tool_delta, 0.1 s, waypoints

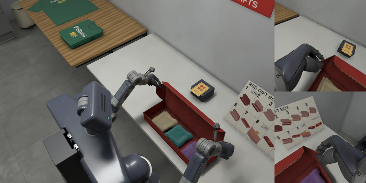R 355 1175 664, 8 77 63, 94 16 -31, 0, tips 15 39 124, 25 50 124, 7 51 125, -10 43 56, -22 42 51. L 55 1173 1094, 63 76 -14, -4 -16 -99, 0, tips 14 -41 124, 24 -52 125, 2 -52 124, -10 -43 56, -22 -42 51. Base. Camera 1382, -5 74 67, 100 7 0

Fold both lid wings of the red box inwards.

R502487507488506523500t504528486i495490495m498484491r500500500l500500500 L501512507512505476500t506471485i497511495m503512493r501501500l500500500 B500499500
